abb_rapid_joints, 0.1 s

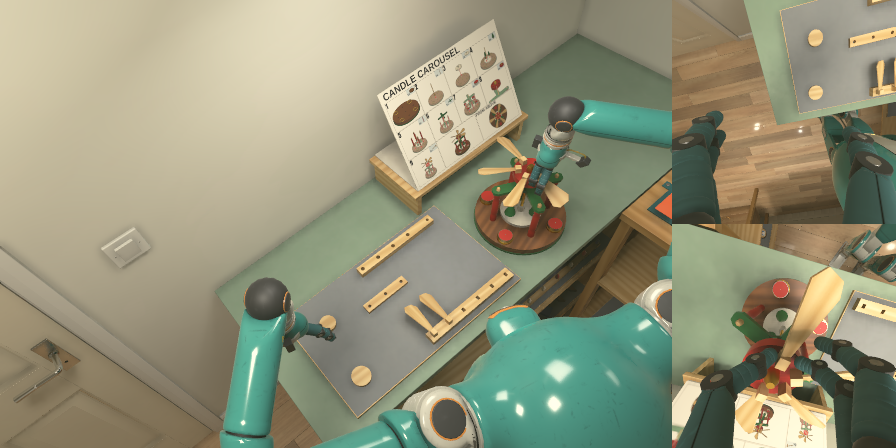R joints 110 80 -86 104 105 -87 -77, 467 -291 229, 10 -3 -99, -55 83 -8, 28, tips 0 -16 145, 12 41 146, -12 19 146. L joints 116 117 -76 121 -61 108 -58, 270 418 314, 1 1 -100, 0 -100 -1, 126, tips 0 75 145, 12 -74 147, -12 -74 147. Torso joints 476. Base. Camera -156 355 1286, 57 -10 -82, -37 -92 -14
T_ROB_R: MoveAbsJ [109.8,80.2,-85.9,103.9,104.6,-87.1,-77.3], vmax, fine, tool0;
T_ROB_R: g_MoveTo 28.4;
T_ROB_R: Set_thumb [0.0,-15.8,145.2];
T_ROB_R: Set_index [11.5,40.8,146.4];
T_ROB_R: Set_middle [-11.5,18.7,146.3];
T_ROB_L: MoveAbsJ [115.6,117.4,-76.1,120.7,-60.9,108.4,-57.7], vmax, fine, tool0;
T_ROB_L: g_MoveTo 126.1;
T_ROB_L: Set_thumb [0.0,75.1,145.4];
T_ROB_L: Set_index [11.5,-74.0,146.6];
T_ROB_L: Set_middle [-11.5,-74.0,146.6];
Set_torso [476.5];
Set_base [0.0,0.0,0.0];

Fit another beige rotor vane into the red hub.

T_ROB_R: MoveAbsJ [110.9,80.1,-85.1,103.0,105.5,-88.8,-77.7], vmax, fine, tool0;
T_ROB_R: g_MoveTo 28.8;
T_ROB_R: Set_thumb [0.0,-16.1,145.2];
T_ROB_R: Set_middle [-11.5,19.7,146.2];
Set_base [0.0,0.1,0.0];
